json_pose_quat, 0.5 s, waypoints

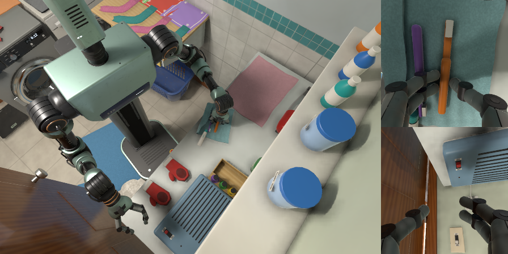R 510 -260 1094, 77 0 -64, 0 100 0, 45, tips 0 -32 145, 12 31 146, -12 30 146. L 342 359 883, 0 0 -100, 84 54 0, 14, tips 0 16 145, 12 -15 146, -12 -16 146. Base. Camera 611 -73 2033, -28 24 -93, 64 77 0
{"right": {"position": [0.510, -0.260, 1.094], "rotation": [0.422, 0.000, 0.907, 0.000], "gripper": 0.045, "thumb": [0.000, -0.032, 0.145], "index": [0.012, 0.031, 0.146], "middle": [-0.012, 0.030, 0.146]}, "left": {"position": [0.342, 0.359, 0.883], "rotation": [0.001, -0.482, -0.876, 0.000], "gripper": 0.014, "thumb": [0.000, 0.016, 0.145], "index": [0.012, -0.015, 0.146], "middle": [-0.012, -0.016, 0.146]}, "base": [0.000, 0.000, 0.000]}

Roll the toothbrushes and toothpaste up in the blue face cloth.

{"right": {"position": [0.510, -0.259, 1.094], "rotation": [0.422, 0.000, 0.906, 0.001], "index": [0.012, 0.031, 0.147], "middle": [-0.012, 0.031, 0.146]}, "left": {"position": [0.343, 0.360, 0.884], "gripper": 0.024, "thumb": [0.000, 0.021, 0.145], "index": [0.012, -0.019, 0.146], "middle": [-0.012, -0.019, 0.146]}}
